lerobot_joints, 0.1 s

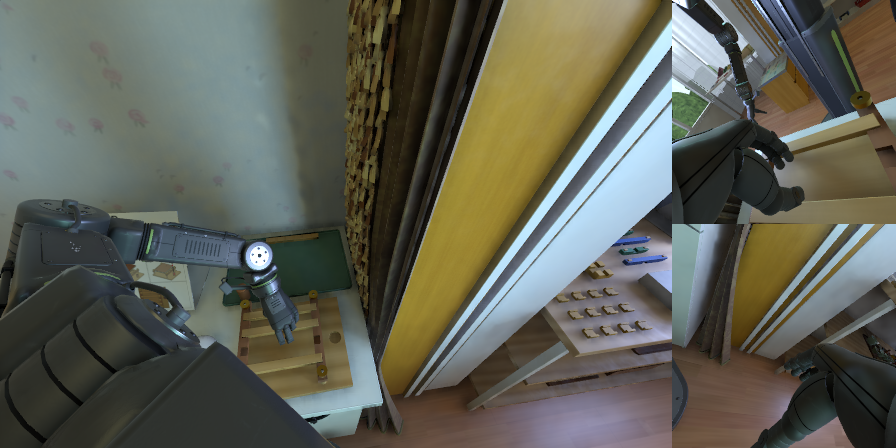R joints -25 38 -33 86 -10 -17 42, 222 -260 632, -9 -3 -100, 95 29 -10, 81, tips 13 -10 103, 18 89 104, 3 90 105, -11 90 102, -24 88 86. L joints 10 81 -52 110 111 -56 -103, 260 312 867, -3 -3 -100, 32 95 -4, 28, tips 12 -19 104, 20 -59 105, 5 -59 105, -8 -34 55, -18 -33 50. Torso joints 821. Base. Head 35 45. Camera 117 48 1494, 58 41 -70, 58 -81 0
{"right_j1.pos": -24.6, "right_j2.pos": 38.4, "right_j3.pos": -33.3, "right_j4.pos": 85.8, "right_j5.pos": -9.8, "right_j6.pos": -16.5, "right_j7.pos": 42.4, "right_grip.pos": 100, "right_thumb_x.pos": 12.5, "right_thumb_y.pos": -10.4, "right_thumb_z.pos": 103.3, "right_index_x.pos": 17.7, "right_index_y.pos": 89.0, "right_index_z.pos": 104.3, "right_middle_x.pos": 3.3, "right_middle_y.pos": 89.6, "right_middle_z.pos": 105.3, "right_ring_x.pos": -10.5, "right_ring_y.pos": 89.9, "right_ring_z.pos": 102.2, "right_little_x.pos": -23.6, "right_little_y.pos": 87.9, "right_little_z.pos": 85.7, "left_j1.pos": 9.9, "left_j2.pos": 81.5, "left_j3.pos": -52.0, "left_j4.pos": 110.3, "left_j5.pos": 111.4, "left_j6.pos": -55.6, "left_j7.pos": -103.3, "left_grip.pos": 34, "left_thumb_x.pos": 12.5, "left_thumb_y.pos": -18.9, "left_thumb_z.pos": 104.3, "left_index_x.pos": 20.2, "left_index_y.pos": -59.3, "left_index_z.pos": 105.5, "left_middle_x.pos": 5.1, "left_middle_y.pos": -59.3, "left_middle_z.pos": 104.9, "left_ring_x.pos": -8.3, "left_ring_y.pos": -34.0, "left_ring_z.pos": 55.4, "left_little_x.pos": -18.1, "left_little_y.pos": -33.0, "left_little_z.pos": 50.0, "t1.pos": 820.9, "forward.pos": 0.0, "left.pos": 0.0, "turn_left.pos": 0.0, "pan.pos": 35.5, "tilt.pos": 44.6}

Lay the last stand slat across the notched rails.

{"right_j1.pos": -24.6, "right_j2.pos": 38.4, "right_j3.pos": -33.3, "right_j4.pos": 85.8, "right_j5.pos": -9.8, "right_j6.pos": -16.6, "right_j7.pos": 42.4, "right_grip.pos": 100, "right_thumb_x.pos": 12.5, "right_thumb_y.pos": -10.3, "right_thumb_z.pos": 103.3, "right_index_x.pos": 17.8, "right_index_y.pos": 89.0, "right_index_z.pos": 104.3, "right_middle_x.pos": 3.3, "right_middle_y.pos": 89.6, "right_middle_z.pos": 105.3, "right_ring_x.pos": -10.6, "right_ring_y.pos": 89.9, "right_ring_z.pos": 102.2, "right_little_x.pos": -23.6, "right_little_y.pos": 87.8, "right_little_z.pos": 85.8, "left_j1.pos": 8.4, "left_j2.pos": 83.6, "left_j3.pos": -50.1, "left_j4.pos": 103.6, "left_j5.pos": 121.7, "left_j6.pos": -46.2, "left_j7.pos": -98.1, "left_grip.pos": 35, "left_thumb_x.pos": 12.5, "left_thumb_y.pos": -18.3, "left_thumb_z.pos": 104.3, "left_index_x.pos": 20.4, "left_index_y.pos": -59.3, "left_index_z.pos": 105.5, "left_middle_x.pos": 5.0, "left_middle_y.pos": -58.6, "left_middle_z.pos": 104.9, "left_ring_x.pos": -8.3, "left_ring_y.pos": -34.2, "left_ring_z.pos": 55.4, "left_little_x.pos": -17.6, "left_little_y.pos": -33.4, "left_little_z.pos": 49.3, "t1.pos": 820.9, "forward.pos": 0.0, "left.pos": 0.2, "turn_left.pos": 0.0, "pan.pos": 35.3, "tilt.pos": 44.6}
